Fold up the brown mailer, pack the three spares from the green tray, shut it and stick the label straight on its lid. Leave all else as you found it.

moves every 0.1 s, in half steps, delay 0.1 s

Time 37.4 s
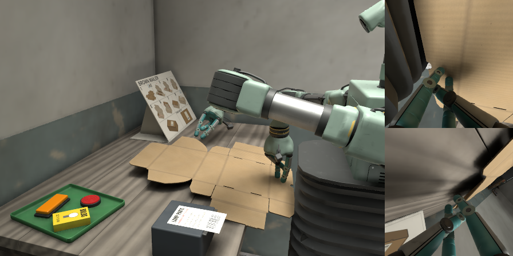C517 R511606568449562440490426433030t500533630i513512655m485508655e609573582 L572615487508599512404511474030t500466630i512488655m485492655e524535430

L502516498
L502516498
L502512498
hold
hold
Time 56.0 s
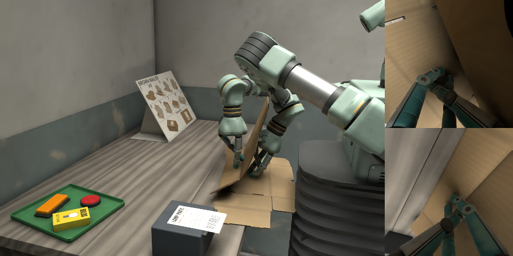C517 R535604492505599487598492480023t500530634i510506654m485507655e570551558 L550612492455589503411455510027t500466629i513489652m488495655e542516447

R513510491498500494500t500513487i504521502 Lt500499500i511478503m485491502
R501496494493500493500t500513486 Lt500500501
R484482499487502491500t500514485i504522501 Li511478503m485490502
R471474508479502490500i504523501 Li510478503m484490502
R464478525469506491500t500510489i505522501 Li511479504m484491501
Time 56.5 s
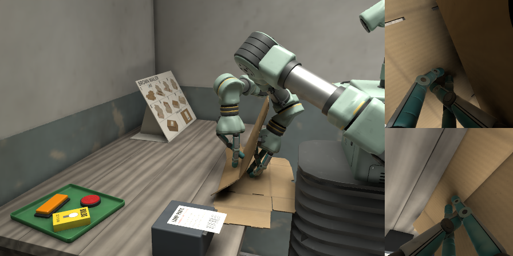C517 R534603492509598484597488481031t500538626i510512655m485508655e570551557 L549612492455589503411455510028t500466630i513487652m487493655e542516447

R462494547459508493500i508517501 Lm484491501
R467512567454512498500t500494507 Lm484491501
R474522578450514500500t500491510i508506501 Li515478503m488492500
R481526582450516502500t500491510i506501500 Li514479503m489491500
R485518582452516502500i506499501 Lm491492501
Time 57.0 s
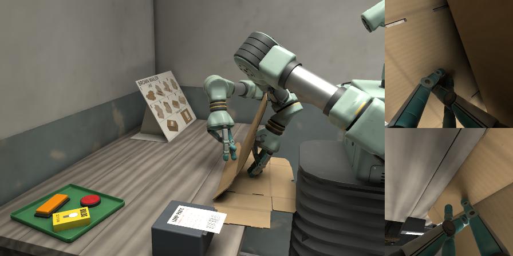C517 R527603502510589456596479480043t500538626i514531656m485508655e578558565 L549611492456590502411456509032t500467630i510488654m479491654e541516446

R492496577459514495500i504495500
R500470570469512491500t500499501i506496501 Li515479502m496494502
R501450562477512488500i507497501 Li516479502m497494502
R499440556483514489500i506498500 Lm497494502
R490438551485518489500i505497500 Li519477502m498495502
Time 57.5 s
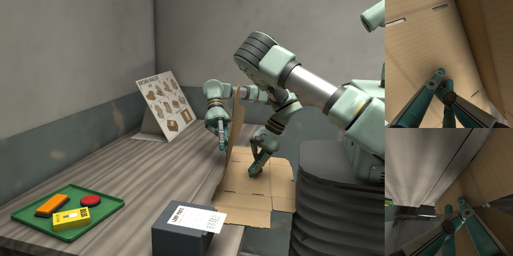C517 R526599517508575434592469477035t500534630i514521656m485508655e588565573 L549611492457590502410457509033t500467630i510488655m478489654e541516446

R478442546487522491500t500499501i506497500 Lm498495502
R463452541483530491500i503496500 Li520477501m498495502
R449468536479538490500 Li516479502m499495502
R440488531475546488500t500501499i502500500 Li514480502
R440506525473552486500i502501500 Li516479502m498496502
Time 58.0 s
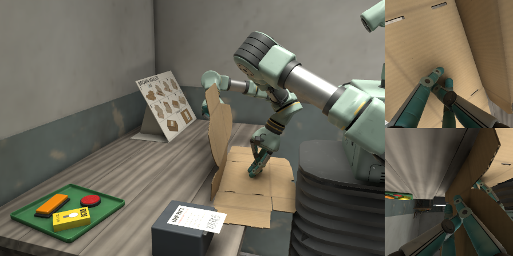C517 R520589526499566425584460463029t500533631i513512656m485508655e590562574 L549611493457590504410457509033t500467630i514488655m481490656e541516446

R444516521470556482500 Li513480502
R451524518470558480500i502501501 Li514479501m499496501
R457528518470558478500i505503501 Lm497495501
R464530521474554478500i503502501
R475530538482544473500i502501500 Li512480502m498495501
